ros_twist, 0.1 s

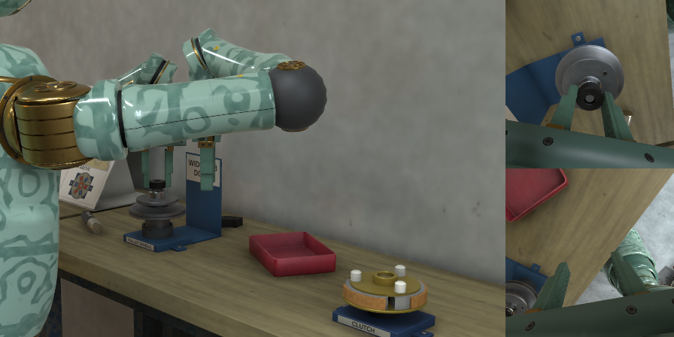R 414 -157 181, 0 0 -100, -71 -70 0, 56. L 494 83 128, 0 0 -100, -85 53 0, 32. Base. Camera -503 -1181 472, 69 69 -19, 71 -71 1

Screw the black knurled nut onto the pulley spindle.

right_twist: {linear: {x: 0.000, y: 0.000, z: 0.000}, angular: {x: 0.00, y: 0.00, z: 0.00}}
right_gripper: {position: 0.056}
left_twist: {linear: {x: 0.000, y: 0.000, z: 0.000}, angular: {x: 0.00, y: 0.00, z: 0.00}}
left_gripper: {position: 0.042}
cmd_vel: {linear: {x: 0.000, y: 0.000}, angular: {z: 0.00}}
